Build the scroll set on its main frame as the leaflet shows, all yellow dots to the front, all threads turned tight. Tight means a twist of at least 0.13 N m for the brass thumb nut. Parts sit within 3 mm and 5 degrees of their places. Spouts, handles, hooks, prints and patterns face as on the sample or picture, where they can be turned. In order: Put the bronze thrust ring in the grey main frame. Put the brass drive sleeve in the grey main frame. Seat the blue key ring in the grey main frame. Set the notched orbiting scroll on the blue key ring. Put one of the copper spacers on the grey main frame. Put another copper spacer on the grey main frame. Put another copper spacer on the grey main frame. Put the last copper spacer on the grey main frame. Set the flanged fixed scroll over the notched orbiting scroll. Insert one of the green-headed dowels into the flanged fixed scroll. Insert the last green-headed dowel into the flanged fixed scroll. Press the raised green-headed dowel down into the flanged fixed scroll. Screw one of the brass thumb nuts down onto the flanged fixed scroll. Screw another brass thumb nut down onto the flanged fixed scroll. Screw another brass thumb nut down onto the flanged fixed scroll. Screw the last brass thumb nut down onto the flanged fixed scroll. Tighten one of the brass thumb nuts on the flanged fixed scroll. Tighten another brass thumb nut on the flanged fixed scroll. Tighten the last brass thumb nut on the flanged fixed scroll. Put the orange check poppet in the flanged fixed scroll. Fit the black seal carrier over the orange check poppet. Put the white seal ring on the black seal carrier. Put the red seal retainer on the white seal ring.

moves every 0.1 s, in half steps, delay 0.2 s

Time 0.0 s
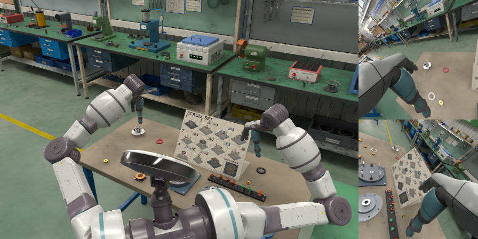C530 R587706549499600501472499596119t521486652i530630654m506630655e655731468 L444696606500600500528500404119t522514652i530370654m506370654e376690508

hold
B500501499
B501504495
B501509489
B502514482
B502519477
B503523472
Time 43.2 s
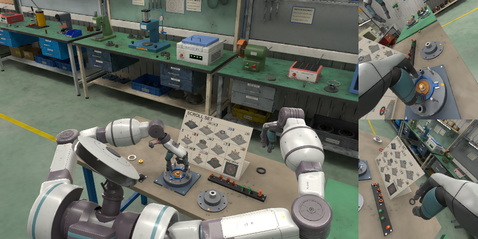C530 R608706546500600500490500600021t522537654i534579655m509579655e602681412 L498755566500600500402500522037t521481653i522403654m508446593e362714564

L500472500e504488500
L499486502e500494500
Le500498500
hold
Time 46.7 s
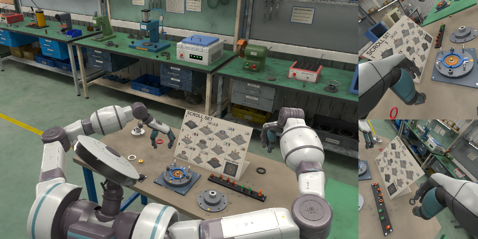C530 R608706546500600500490500600021t522537654i534579655m509579655e602680412 L473744609500600499402500482058t522480653i534402655m509401654e346707560

L442504603502472501500t500499500i500504500m500505500e490494496
L443508601502474501500t500496500i500503500e496500500
L445510602502474501500t501483498i499509499m500507499e502498501
L443516601502472501500t499500500i500501500m500501500e505502503
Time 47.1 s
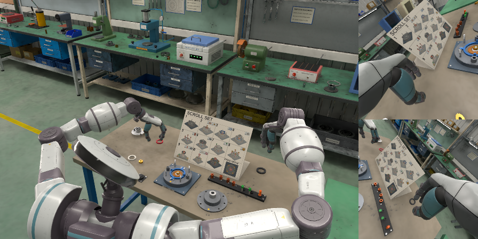C530 R608706546500600500490500600021t522537654i534579655m509579655e602680412 L461745630501600499407500464051t522477653i534406655m509405654e344706559

L443514601502472501500t499507500i500498500e511500505
L443516601502474501500t499511501e516500505
L443514601502474501500
L445516602502474501500
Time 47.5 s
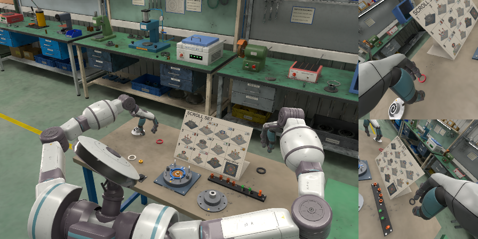C530 R608706546500600500490500600021t522537654i534579655m509579655e602681412 L449748650500600498415499447050t521477653i533407654m509406654e347707560

L446516600502472501500
L447518599502474501500
L450518594504476500500e545502511
L460528576504480500500e544502513
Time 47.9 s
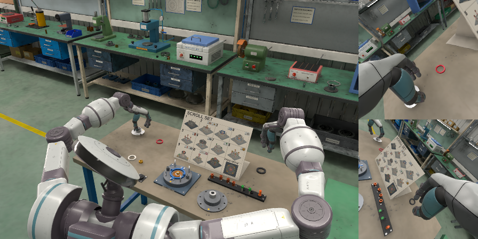C530 R608706546500600500490500600021t522537654i534579655m509579655e602681412 L437751670500600498427499432052t521478653i533407654m509406654e354708562

L471534555503484502500
L487536529
L494526513502496501500
L502514501
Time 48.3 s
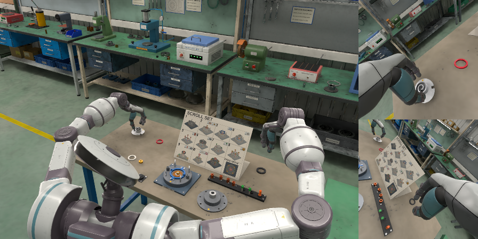C530 R608706546500600500490500600021t522537654i534579655m509579655e602680412 L431756682500600499435499424052t521478653i533407654m509406654e360709564

hold
hold
hold
hold
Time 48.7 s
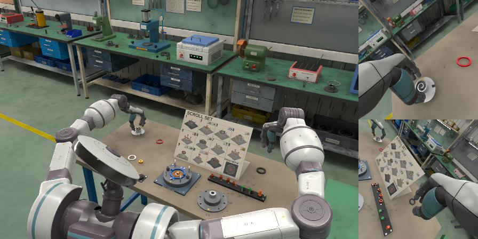C530 R608706546500600500490500600021t522537654i534579655m509579655e602680412 L431759683500600499435500424052t521478653i533407654m509406654e361711564

hold
L500504500
L500508500
L499514502500502500500
L499518502
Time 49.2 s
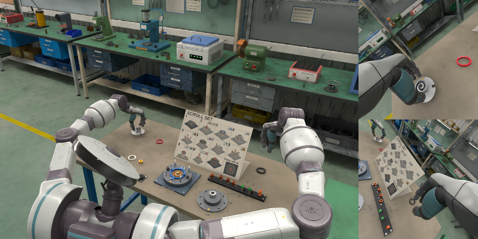C530 R608706546500600500490500600021t522537654i534579655m509579655e602680412 L431760683500600499435500424052t521478653i533407654m509406654e361711564

L502520501
L500520500
L500514500
L500510500
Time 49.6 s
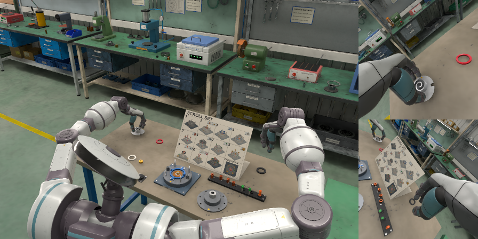C530 R608706546500600500490500600021t522537654i534579655m509579655e602680412 L431763683500600499434499425052t521478653i533407654m509406654e361713564

hold
hold
hold
Lt500497500i500501500m500501500
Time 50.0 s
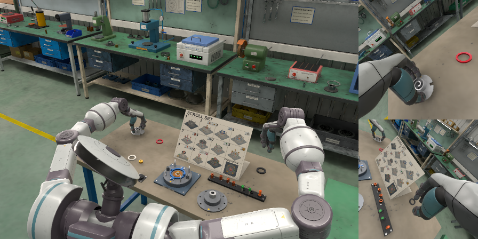C530 R608706546500600500490500600021t522537654i534579655m509579655e602680412 L431765683500600499434500424052t521478653i533407654m509406654e361714564

Lt500494500i500505500m500504500
hold
Lt500495500i500505500m500504500
Lt500496500i500505500m500504500
Lm500504500
Lt500502500i500505500m500504500
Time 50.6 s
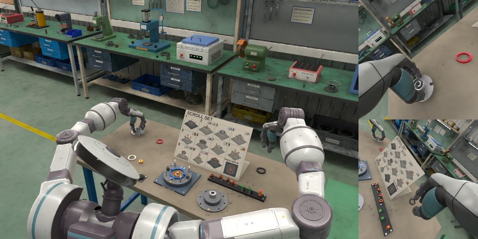C530 R608706546500600500490500600021t522537654i534579655m509579655e602680412 L431765683500600499434500424042t521473653i533411654m509410654e361714564

Li500499500m500504500
Lt500496500i500501500m501500500
Lt501486498i500504499m500503499
Lt502479496i499509498m500506498
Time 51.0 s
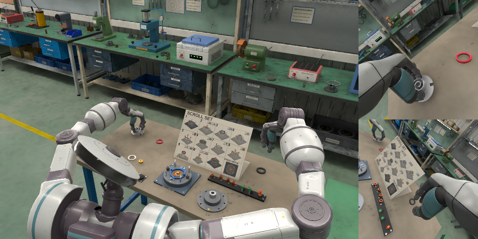C530 R608706546500600500490500600021t522537654i534579655m509579655e602680412 L431765683500600499434500424039t521474653i533414655m509415654e361714564

Lt501486497i499508498m499506498
Lt501486497i499509498m500508498
L500496500
L501490498502502501500
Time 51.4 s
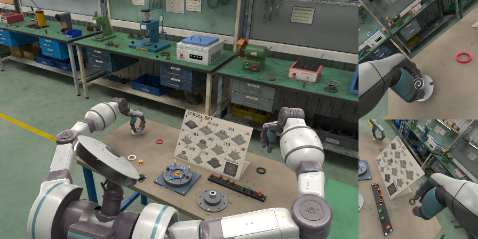C530 R608706546500600500490500600021t522537654i534579655m509579655e602680412 L431765683500600499434500424035t521469653i534415655m509414654e361714564

L504482493502506501500
L508474484500510500500t501483496i499510498m499508497
L517472468500520500500t502481495i499511498m499509497
L524474456500528500500t502479494i499512497m499510496
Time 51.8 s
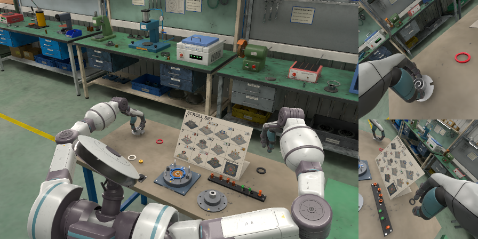C530 R608706547500600500490500600021t522537654i534579655m509579655e602680412 L432762681500600500432500427034t521470653i534415655m509415654e360713564

L528480447500534500500e482496498
L530480443498536499500i498512497e487496499
L534482441498538499500m500509497e489500495
L534480441498540499500e495502497
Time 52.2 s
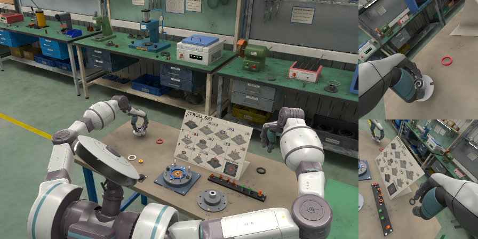C530 R608706546500600500490500600021t522537654i534579655m509579655e602681412 L437759672499600500417500444034t521469653i534415655m508415654e356712563

L532482440498540499500e497504498
L533482443498538499500e503500502
L533482443497538501500
L534482441499538502500
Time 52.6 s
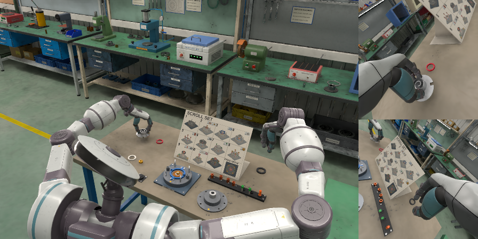C530 R608706546500600500490500600021t522537654i534579655m509579655e602680412 L444755660500600500405500468034t521469653i534415655m509415654e355713563

L534482441500538500500
L534482441498538499500
L531482442497540501500
L534482441497540501500
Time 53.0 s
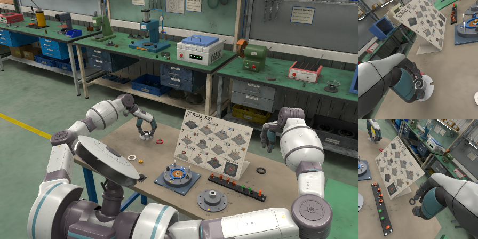C530 R608706546500600500490500600021t522537654i534579655m509579655e602680412 L451752648500600501400500494034t521469653i534415655m509415654e357714563

L534484441497538501500e521494504
L535484439497538501500
L532482440499538502500
L534484441499538502500
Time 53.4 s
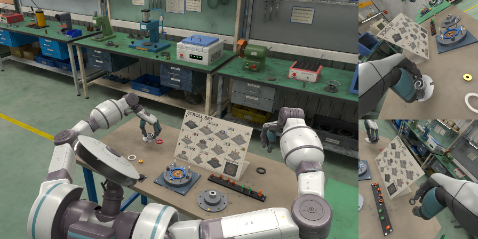C530 R608706547500600500490500600021t522537654i534579655m509579655e602680412 L457749637500600500402500521034t521469653i534415655m509415654e360713564

L534484441497538501500
L534484441497538501500
L534488441500538500500e529492506
L534490441500540500500
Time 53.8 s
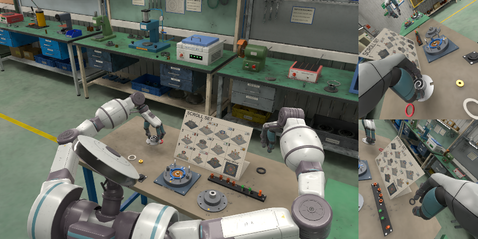C530 R608706546500600500490500600021t522537654i534579655m509579655e602680412 L463746626499600500410499543034t521469653i534415655m509415654e364713565

L531492442499538502500
L533490443497538501500
L534492441497538501500
L534492441499538502500
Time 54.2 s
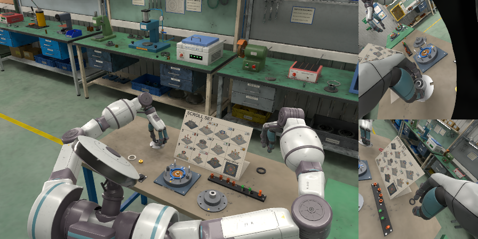C530 R608706546500600500490500600021t522537654i534579655m509579655e602681412 L470745615499600501425499566034t521469653i534415655m509415654e370713566

L534492441499538502500e537492501
L533492443500538500500
L533492443500538500500
L534492441499538502500
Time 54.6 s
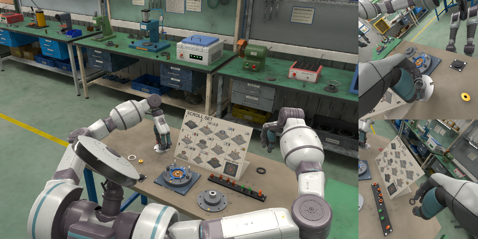C530 R608706546500600500490500600021t522537654i534579655m509579655e602681412 L478744601500600501448499586034t521469653i534415655m509415654e379712566

L534492441499538502500
L534492441499538502500e548494499
L533492443499538502500e540482496
L533492443499538502500e540462496
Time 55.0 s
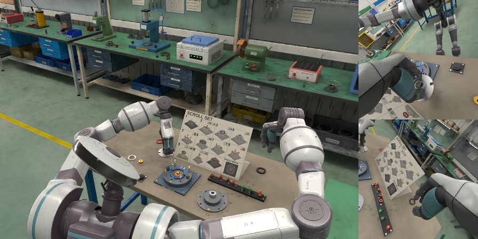C530 R608706546500600500490500600021t522537654i534579655m509579655e602681412 L484743591500600501470499595034t521469653i534415655m509415654e385712567

L531492442500538500500e535448496
L534490441500538500500e541454495
L534492441500538500500e542466493
L533496443499536502500e547464492
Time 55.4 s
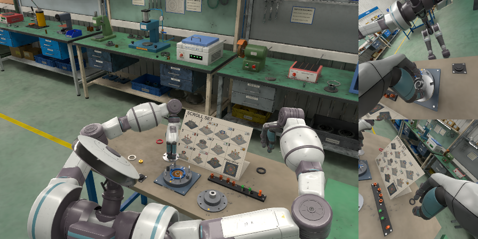C530 R608706547500600500490500600021t522537654i534579655m509579655e602680412 L490741579499600501497499600034t521469653i534415655m509415654e393706566

L530500448499534502500e541466490
L524510454499530502500e534472490
L517528468498520499500e522486495
L511540481498512499500e515496498
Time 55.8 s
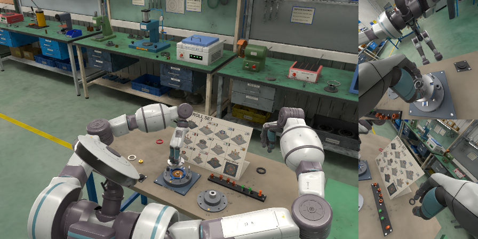C530 R608706546500600500490500600021t522537654i534579655m509579655e602680412 L497742567499600501524499597034t521469653i534415655m509415654e404698564

L502540492e504506500
L501526498500502500500e502512501
L499508502e497506501
hold
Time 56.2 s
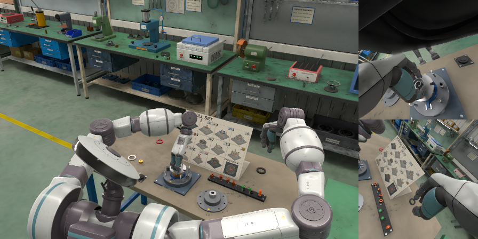C530 R608706547500600500490500600021t522537654i534579655m509579655e602680412 L499749565499600500529500596034t521469653i534415655m509415654e405698564

hold
L501498498
hold
hold
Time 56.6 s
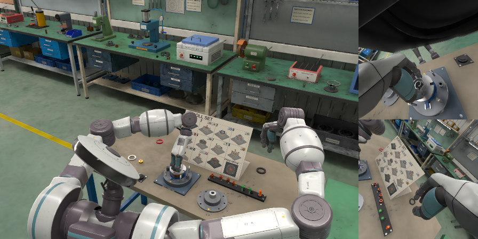C530 R608706546500600500490500600021t522537654i534579655m509579655e602680412 L499750565499600500529500596034t521469653i534415655m509415654e405699564

R494500501
R485502505 L498500499
R466512510 L498502499499500502500
R446524516 L500506500
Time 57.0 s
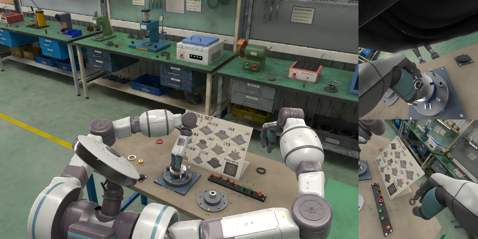C530 R607706547500600500490500600021t522537654i534579655m509579655e602680412 L499750565499600500529500596034t521469653i534415655m509415654e405699564

R428542522 L502508501
R419552525 L500510500
R415558528 L500510500502502501500
R415558528e501502522 L500510500
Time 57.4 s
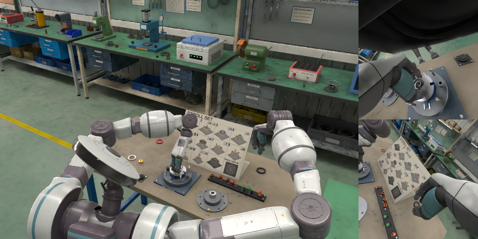C530 R596712550500600500490500600021t522537654i534579655m509579655e602680413 L499752565498600500529501596034t521469653i534415655m509415654e406700564

R415562528502502501500 L500508500
R417566524 L500506500
R420568524
R424572524
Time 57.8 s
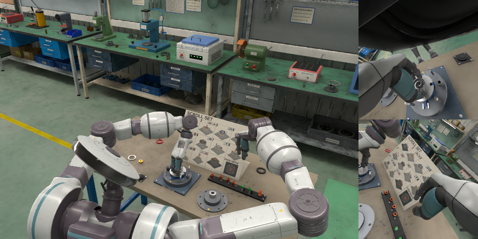C530 R578725556500600500491500600021t522537654i534579655m509579655e602679417 L499754565498600500530500595033t522469653i534415655m509416653e406701564

R426576525
R426574525
R427574523 Lt501480495i498513496m500507498
R428572522e494496548
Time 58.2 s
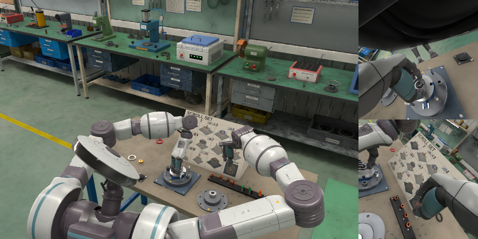C530 R560741561500600500491500600021t522537654i534579655m509579655e600676427 L499754565498600500530500595033t522469653i534415655m509416653e406701564

R436568520e494500548
R453560516502500501500
R470542510
R485526505
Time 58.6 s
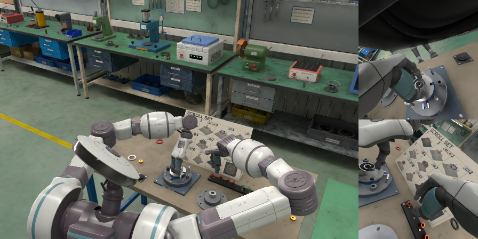C530 R547755565500600500491500600021t522537654i534579655m509579655e598675437 L499754565498600500530500595033t522469653i534415654m509416653e406701564

R494512501
hold
hold
hold
